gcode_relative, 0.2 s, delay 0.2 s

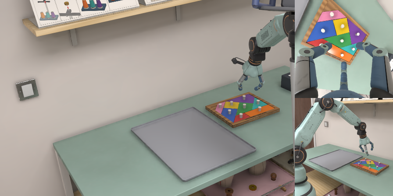R 565 -168 162, 37 -10 -92, 0 -99 11, 70, tips 0 -43 146, 38 22 147, -37 21 147. Base. Camera -688 1005 965, 80 -40 -45, -49 -87 -9

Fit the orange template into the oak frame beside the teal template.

G91 G1 X0.3 Y0.7 Z0.2 A0.0 B0.0 C0.0 S69.7
